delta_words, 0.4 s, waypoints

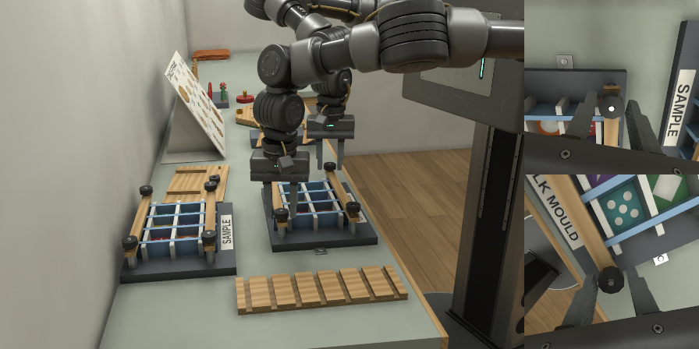R 148 465 1152, 0 100 0, -99 0 14, 36. L 21 463 908, 0 100 0, -99 0 14, 36. Base. Camera 1304, -1 39 92, 100 4 0

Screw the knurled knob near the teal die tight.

R right 0 ccw 27 close 19 L right 0 ccw 28 close 19
